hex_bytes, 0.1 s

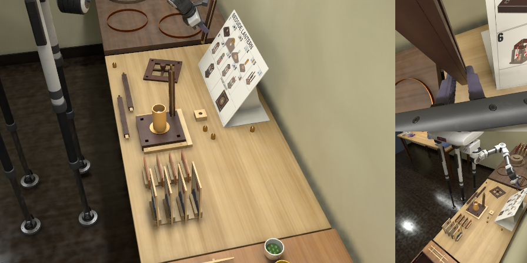R 59 1122 1795, 56 79 25, 23 14 -96, 19. Base. Camera 1275, 2 70 71, 100 -2 0

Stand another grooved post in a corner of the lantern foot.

800800800800800800E527E47E4800
